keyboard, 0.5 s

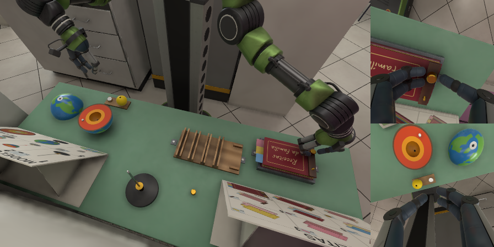R -354 461 545, 0 100 0, -89 0 45, 17, tips 0 -18 145, 12 16 146, -12 16 146. L 428 604 275, -1 100 -1, 99 1 -11, 24, tips 0 21 129, 12 -20 131, -12 -20 131. Base. Camera 653, -1 83 55, 100 1 0

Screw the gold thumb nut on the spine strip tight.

L> a1 q58
